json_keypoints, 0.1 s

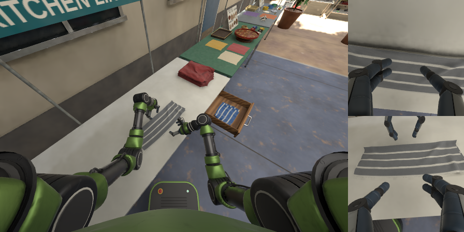R 507 -5 890, 43 56 -71, 79 -61 0, 69, tips 0 -44 145, 12 43 147, -12 42 147. L 645 161 862, -4 2 -100, 78 -63 -4, 59, tips 0 39 146, 12 -38 146, -12 -37 146. Base. Head 0 55. Camera 106 0 1612, 57 0 -82, 0 -100 0
{"right": {"points": [455.0, -72.5, 975.3, 471.4, 21.9, 890.4, 542.1, -32.8, 890.2], "thumb": [0.0, -44.0, 145.5], "index": [11.5, 42.7, 146.5], "middle": [-11.5, 42.4, 146.7]}, "left": {"points": [649.7, 158.2, 981.4, 676.1, 136.0, 859.8, 614.6, 185.7, 863.2], "thumb": [0.0, 38.8, 145.7], "index": [11.5, -37.6, 146.4], "middle": [-11.5, -37.4, 146.4]}, "base": [0.0, 0.0, 0.000], "head": [0.000, 0.960]}

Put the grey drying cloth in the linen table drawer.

{"right": {"points": [455.0, -72.4, 975.3, 471.1, 22.3, 890.4, 542.3, -32.8, 890.2], "thumb": [0.0, -44.3, 145.5], "index": [11.5, 43.0, 146.6], "middle": [-11.5, 42.8, 146.7]}, "left": {"points": [652.4, 151.7, 944.1, 679.5, 129.2, 822.7, 618.2, 179.8, 825.7], "thumb": [0.0, 39.2, 144.9], "index": [11.5, -37.9, 146.4], "middle": [-11.5, -37.7, 146.4]}, "base": [0.0, -0.2, 0.000], "head": [-0.001, 0.957]}
